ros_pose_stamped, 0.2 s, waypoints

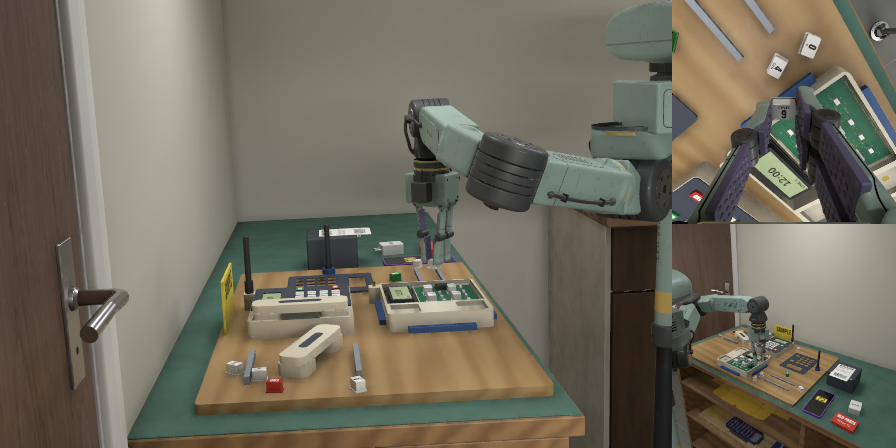R 547 -115 94, 0 0 -100, -78 62 0, 19. Base. Camera 745 1412 436, -1 -98 -18, -100 2 -5
pose: {position: {x: 0.5467, y: -0.1148, z: 0.0939}, orientation: {x: 0.435, y: -0.900, z: 0.002, w: 0.001}}
gripper: {position: 0.0193}
base: {forward: 0.0000, left: 0.0000, turn_left: 0.000}

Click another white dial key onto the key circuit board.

pose: {position: {x: 0.5471, y: -0.0875, z: 0.0933}, orientation: {x: 0.251, y: -0.968, z: 0.002, w: 0.001}}
gripper: {position: 0.0136}
